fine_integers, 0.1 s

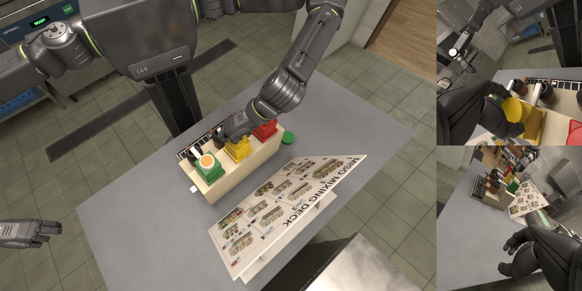R 448 -449 201, 0 0 -100, 34 94 0, 22, tips 13 22 104, 20 57 105, 6 56 105, -9 34 55, -18 33 50. L 431 115 244, 1 2 -100, 32 95 2, 46, tips 15 -11 105, 20 -69 105, 5 -70 105, -8 -34 48, -18 -34 44. Base. Camera 705 -6 750, -47 11 -88, 39 91 -10
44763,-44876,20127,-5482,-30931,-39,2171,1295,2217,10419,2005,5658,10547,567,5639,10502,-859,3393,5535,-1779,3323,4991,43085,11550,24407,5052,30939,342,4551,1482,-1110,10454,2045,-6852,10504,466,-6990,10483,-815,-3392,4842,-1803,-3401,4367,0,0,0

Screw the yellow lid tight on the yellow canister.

44814,-44905,20091,-5477,-30915,-43,2182,1293,2227,10419,2001,5730,10549,570,5631,10502,-865,3400,5502,-1830,3319,4945,43140,11258,24440,14030,28110,92,3049,1486,-3543,9943,1907,-5564,10334,471,-5725,10217,-816,-3475,4784,-1768,-3393,4364,9,-2,-3
